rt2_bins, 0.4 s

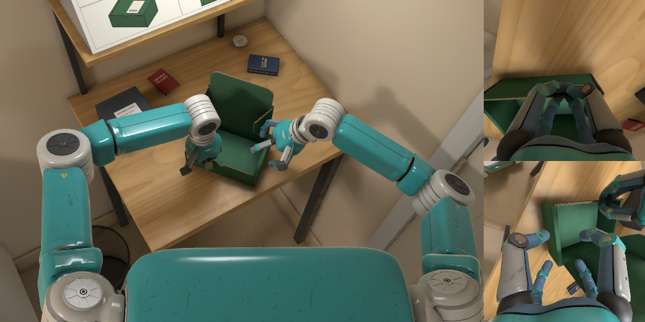R 498 -56 966, 20 46 -87, 90 28 35, 59, tips 0 -38 123, 38 0 123, 0 34 123, -37 0 123. L 494 95 917, 7 -5 -100, -31 95 -7, 1, tips 0 7 122, 7 0 122, 0 -8 122, -7 0 122. Base. Camera -149 93 2031, 50 -7 -87, -3 -100 6

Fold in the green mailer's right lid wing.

0 110 84 132 132 127 128 126 128 128 128 128 128 128 128 128 128 128 128 128 128 128 128 128 128 128 255 128 128 128 128 128 128 128 128 128 128 128 128 128 128 128
